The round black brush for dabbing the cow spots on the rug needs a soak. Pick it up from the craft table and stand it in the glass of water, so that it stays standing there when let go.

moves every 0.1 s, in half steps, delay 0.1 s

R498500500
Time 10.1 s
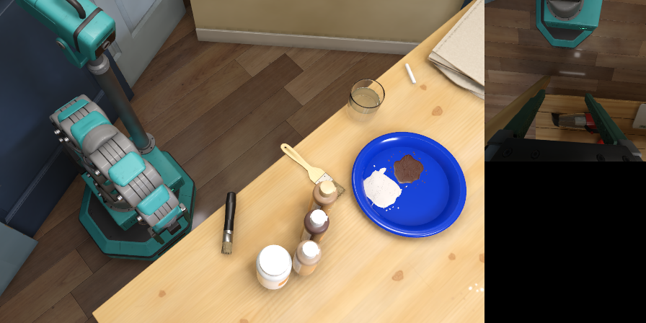C567 R443808329500600500576500565080e401734372

R500494498
R500482498e500484500
R498468500e500466500
R498454500e500456500
R498446500e500456500
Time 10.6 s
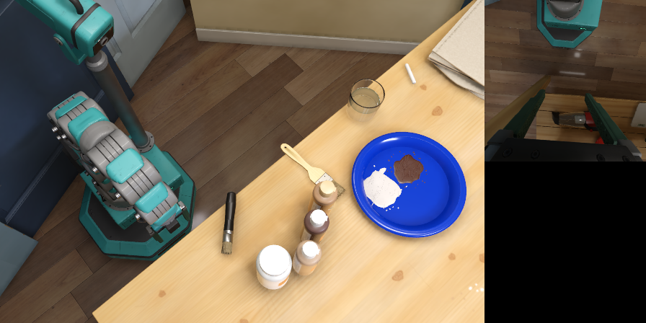C567 R443803329500600500576500565080e401731372

R498452498e500458500
R498458500e500460500
R498460500e500460500
R498460500e500460500
R498462498e500460498
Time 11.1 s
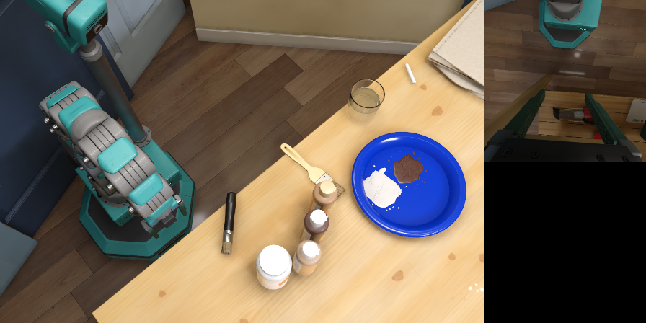C567 R443790329500600500576500565080e401719372

R500468500e500462500
R500482500e500472500
Re500490500
R498498498
hold
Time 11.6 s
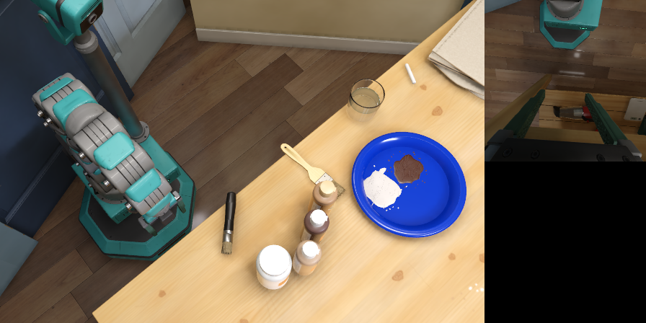C567 R443785329500600500576500565080e401711372

hold
R500496500500502498472
R506482500496506496500
R514466502490512494500
R524450503486518492500
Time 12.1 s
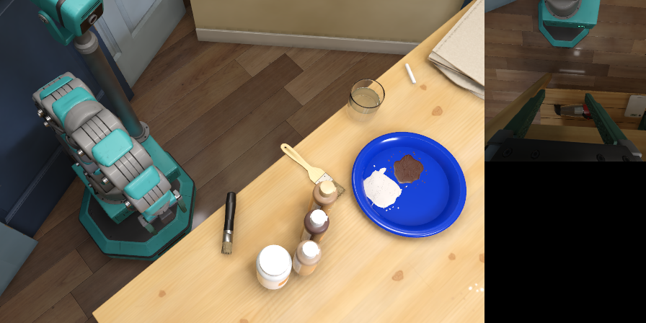C567 R444782329501600498578500563080e401711373

R532438503482522491500
R534436505480524489500
R534436507480524487500
R534436505480522487500
R532438505482522487500
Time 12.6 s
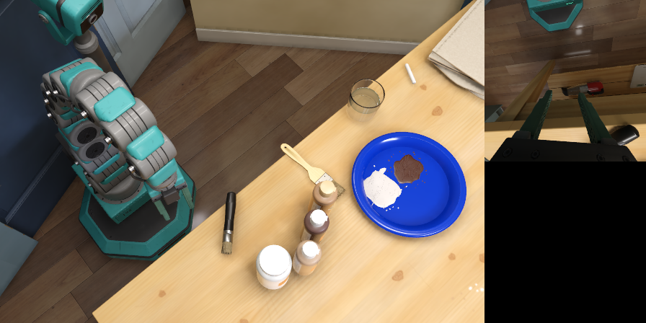C567 R453765330509597478590502544052e404708385

R532440505482522485500e507496534
R534440505480522485500e503496528
R538446505480524485500e511498524
R544450503480524485500e523502523
R554462504478522487500e539508525
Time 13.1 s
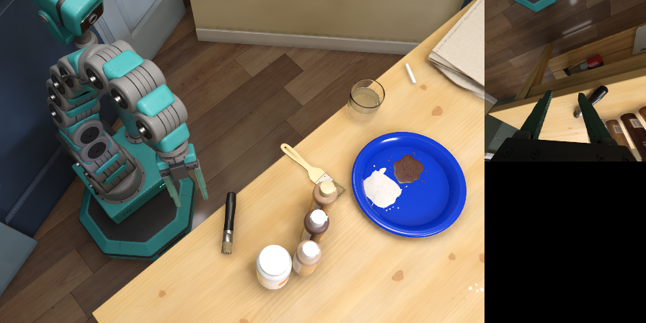C567 R464749332514590458597496524052e408707393

R564478506478522491500e555518528
R568490508478524493500
R566500512476522493500
R552508512480516495500
R536508511484512498500
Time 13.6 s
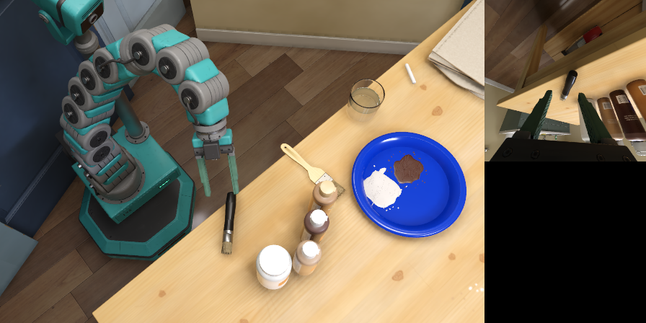C567 R482745334509577437600492504052e423713401

R518504505
R504502502498502498500
hold
hold
hold
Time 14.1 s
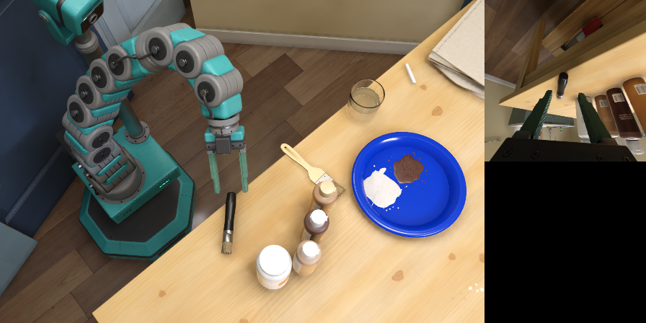C567 R486746336507574433600491500052e429717404

hold
R498498498
R498496498
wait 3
R494518490502504504500
R491538482504506508500
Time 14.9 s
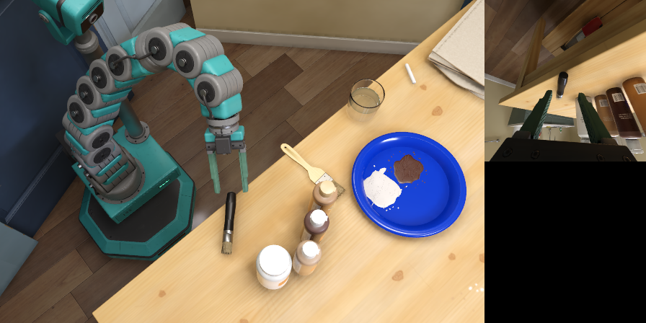C567 R485747335506574433600491500052e429717404

R493544482504508510500
R496540484504508510500
R496532488504506506500
R496520490502502504500
R496508496
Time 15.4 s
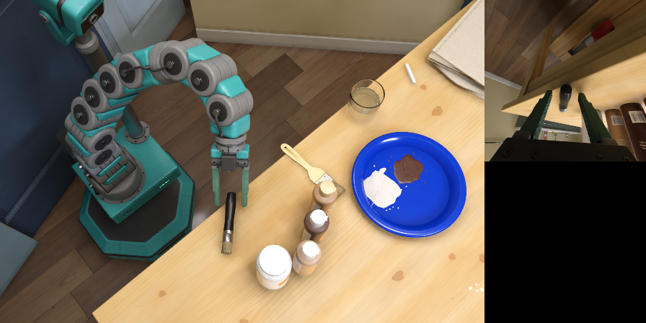C567 R484757331497576436600499494052e434720401

hold
hold
R498500500500502500460
R498500500500502500460
R498498498500500500460
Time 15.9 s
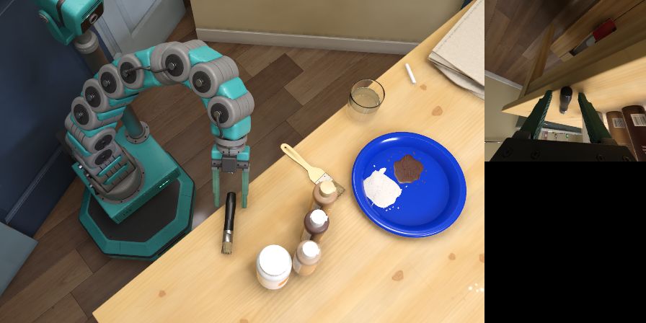C567 R484758331496576436600500493052e435721401

hold
R498498500500500500460
R498498500500500500464
hold
hold
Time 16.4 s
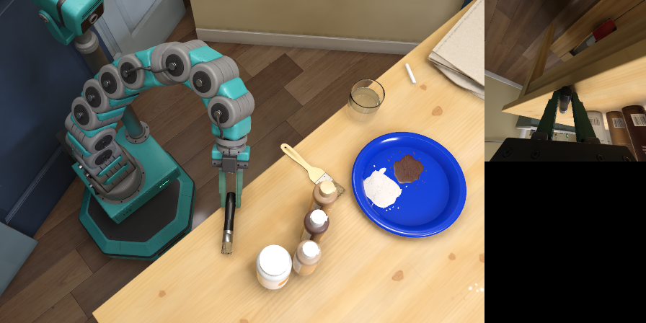C567 R484758331495576436600500493024e435721401

hold
hold
R500480508498496494500
R502458516496492490500
R501444522496490488500
R503442520494490488500
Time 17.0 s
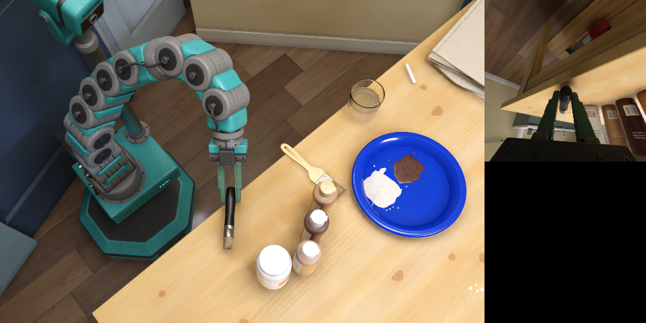C567 R485752333501575434600496497023e432719402

R502462514
hold
hold
hold
R498498498
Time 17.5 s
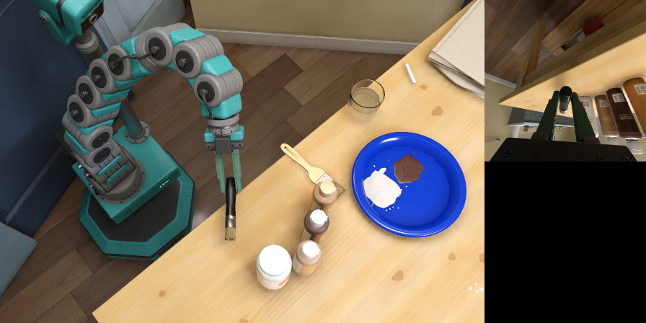C567 R485746335507574433600491501023e429717404

hold
R500498500504500496500
R502494506508500490500
R508492512513502482500
R517490518519502475500
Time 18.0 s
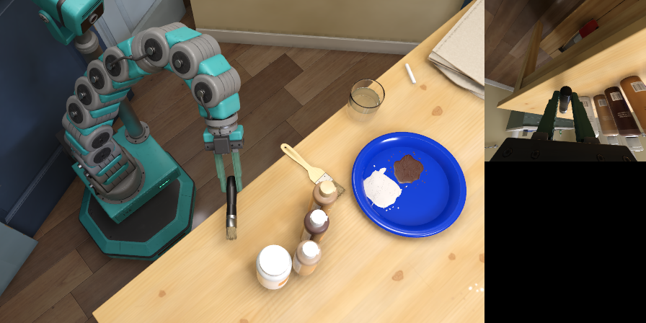C567 R486745336511576436599486500023e428716403

R525490521521502473500
R527486523523504473500
R527484527523504473500
R529482529523504473500
R531480529523504473500
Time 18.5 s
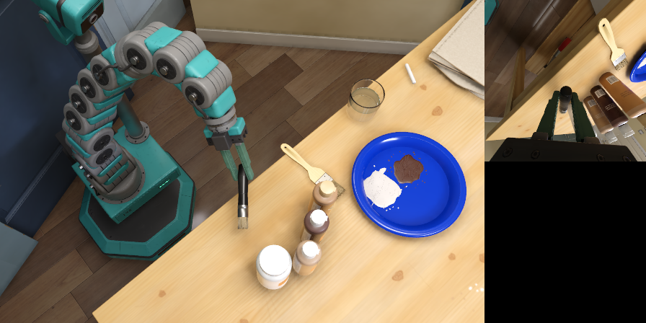C567 R493742343528583452593463491023e423711396

R531480529525504473500
R531480529525504475500
R533478531525506475500
R535476531525506475500
R533474531525506475500
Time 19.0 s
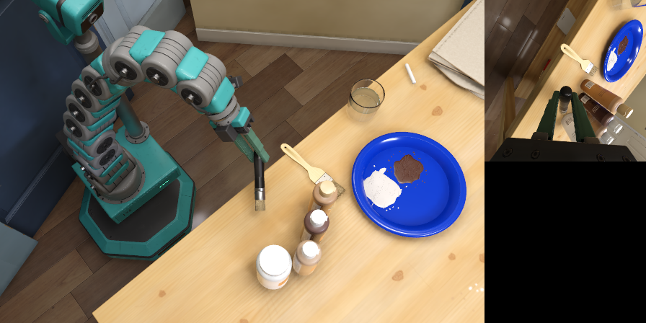C567 R503737352546583470581446475023e421708389

R535472531525506475500
R535468531527506475500
R535466531527506477500
R535464533527506477500
R537464533527506477500
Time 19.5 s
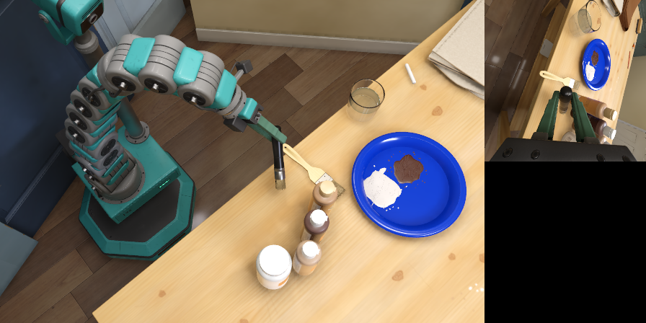C567 R513729360562577487566440455023e420707383

R537462533527506477500
R539462531527506477500
R539462531527506479500
R539462531529506479500
R539460531529506479500
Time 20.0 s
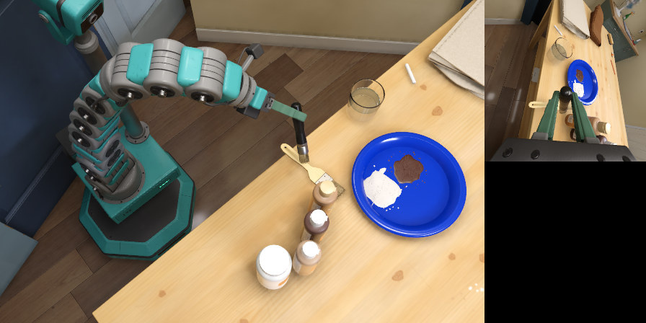C567 R524719370576565502551443436023e422707379

R537458531529506479500
R539458531529506479500
R541460533529506481500
R541462533531506481500
R545464533531506481500
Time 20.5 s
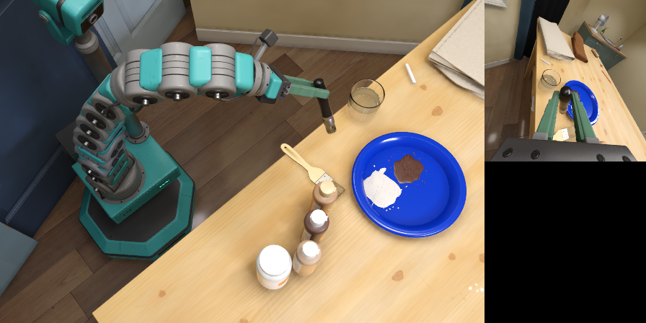C567 R536708378586549513538456418023e427709377

R547472535532506483500
R551480538532506485500
R555492540534504489500
R553500536530504491500
R545506531524504493500
